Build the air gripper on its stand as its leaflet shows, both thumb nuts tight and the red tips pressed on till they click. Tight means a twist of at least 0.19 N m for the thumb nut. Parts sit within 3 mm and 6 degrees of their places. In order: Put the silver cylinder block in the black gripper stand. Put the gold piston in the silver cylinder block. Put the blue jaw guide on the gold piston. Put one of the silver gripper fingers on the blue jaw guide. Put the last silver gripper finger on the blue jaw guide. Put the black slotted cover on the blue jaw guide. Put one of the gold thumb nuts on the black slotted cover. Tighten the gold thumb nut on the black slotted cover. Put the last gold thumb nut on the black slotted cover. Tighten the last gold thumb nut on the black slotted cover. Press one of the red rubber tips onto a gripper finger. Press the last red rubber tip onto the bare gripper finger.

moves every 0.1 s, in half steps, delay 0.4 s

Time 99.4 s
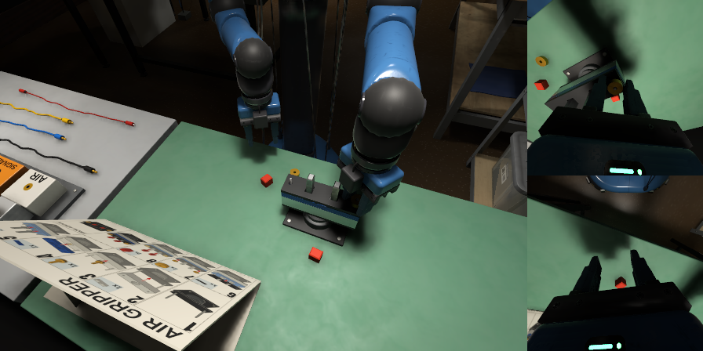C553 R491633376500600500600500509053e470582453 L537620318500600500564500423032e560562395

L500500500500394500500
L500500500500392500500
L500500500499392502500
L500500500499394502500
L500500500502394501500
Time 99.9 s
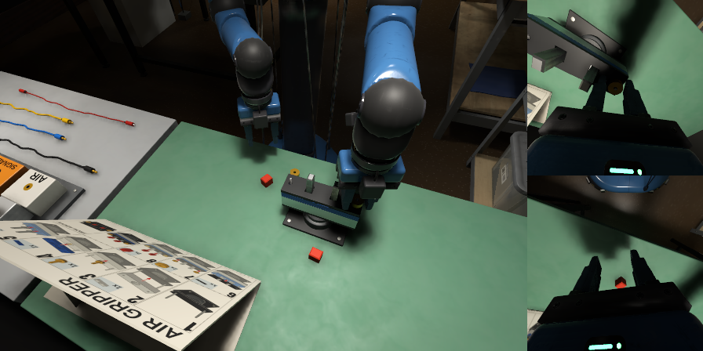C553 R491633376500600500600500509053e470582453 L537620318500600500599500514032e559562394

L499500502502400501500
L499500502500438500500
L500500500500478500500
hold
L500500500500500500481
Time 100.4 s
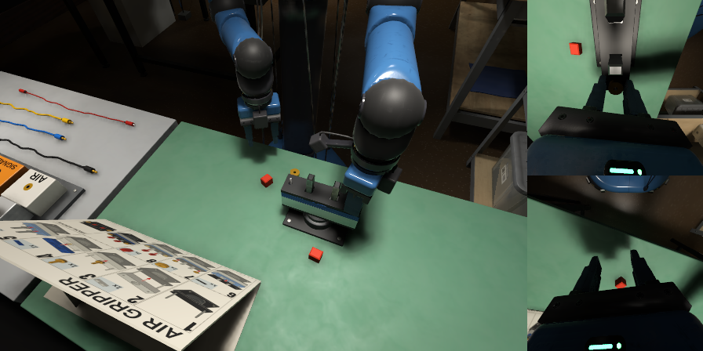C553 R491633376500600500600500509053e470582453 L537620318500600500542500591032e559562394

hold
hold
hold
hold
hold
L500500500500508500500
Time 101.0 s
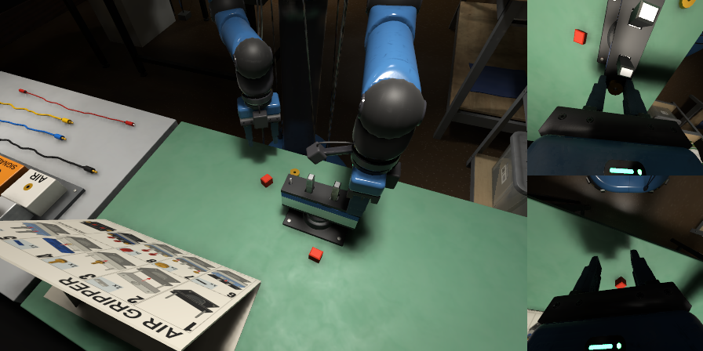C553 R491633376500600500600500509053e470582453 L537620318500600500533500594025e559562394

L500500500498542499500
L500500500498578499500
L498500499500596500500
L498500499499598502500
L499500497499598502500
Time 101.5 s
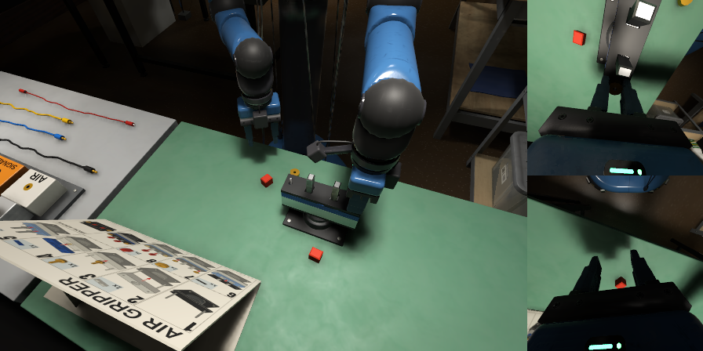C553 R491633376500600500600500509053e470582453 L537620318500600500545500589024e559562395

L499500497500600500500
L499500497498600499500
L499500497498592499500
L499500497500558500500
hold
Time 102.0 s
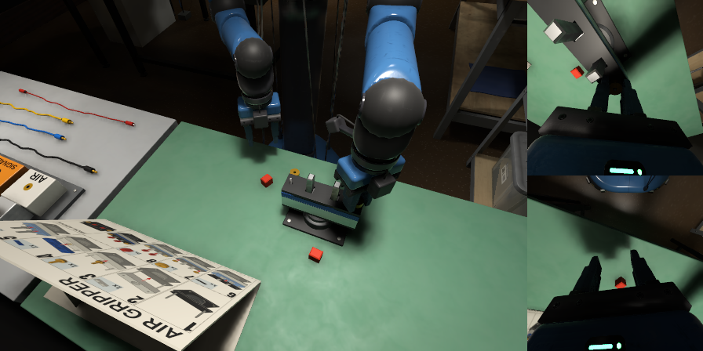C553 R491633376500600500600500509053e470582453 L537620318500600500598500518024e560562394

hold
hold
L498500499500526500500
L498500499500552500500
L498500499500562500500
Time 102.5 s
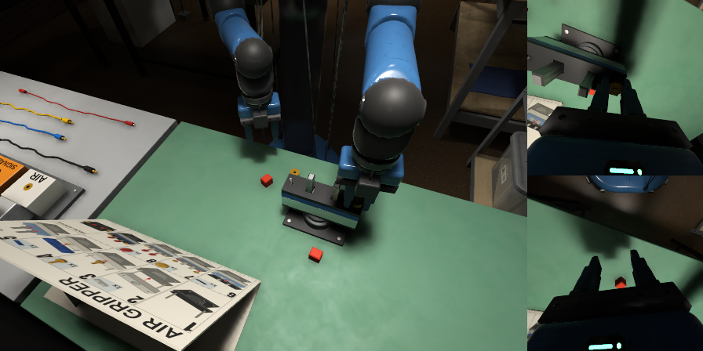C553 R491633376500600500600500509053e470582453 L537620318500600500596500473024e560562394

L498500499499562502500
L498500499499562502500
L498500499500564500500
L498500499500564500500
L498500499500564500500
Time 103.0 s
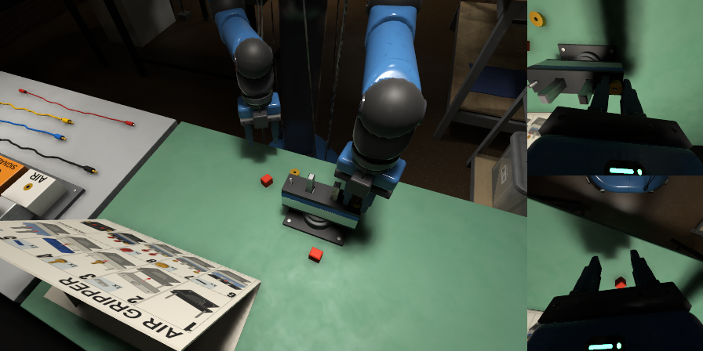C553 R491633376500600500600500509053e470582453 L537620318500600500577500436024e560562395

L498500499500564500500
L500500500500564500500
L500500500497562501500
L500500500499562502500
L500500500500564500500
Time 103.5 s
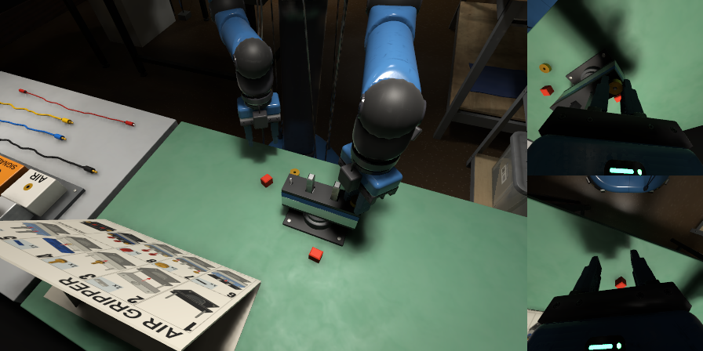C553 R490633376500600500600500509053e470582453 L537620318500600500527500404023e559562394

L503500499498564499500
L501500498498566499500
L501500498500562500500
L501500498500548500500
L501500498498532499500
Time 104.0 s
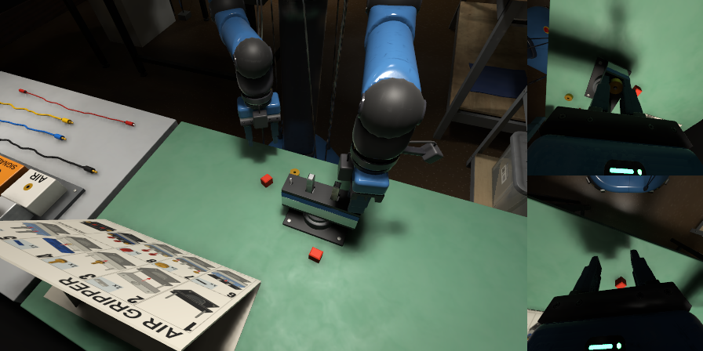C553 R491633376500600500600500509053e470582453 L537620318499600500470500405023e560562395

L498500499498524499500
L498500499500522500500
L498500499500522500500
L501500498500524500500
L501500498500538500500
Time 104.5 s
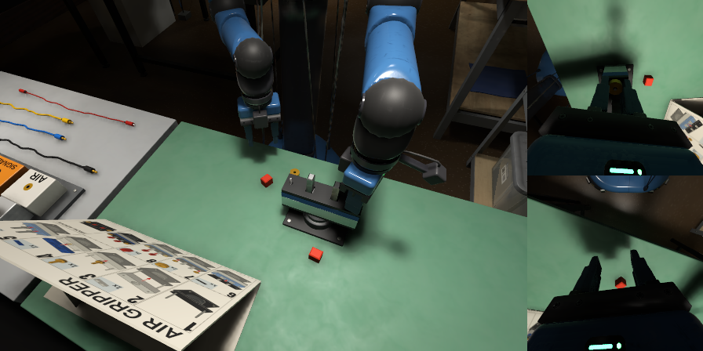C553 R491633376500600500600500509053e470582453 L537620318500600500434500425024e560562395

L499500497499548502500
L498500499499534502500
hold
hold
L498500499500502500515
